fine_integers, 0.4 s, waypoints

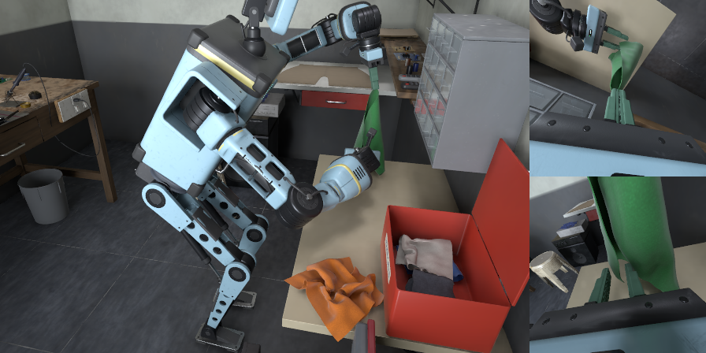R 481 129 78, -6 94 -33, 100 5 -2, 26. L 504 156 314, 26 -2 -97, -22 97 -8, 1. Base. Camera 430 -1146 672, -19 85 -49, 97 22 0
48094,12859,7764,-14115,-14701,-9829,2629,50379,15645,31418,-3331,28610,-671,67,0,0,0

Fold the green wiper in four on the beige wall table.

48142,13265,7613,-14138,-14703,-9840,2629,50373,15624,31431,-3334,28608,-675,193,-19,-4,0
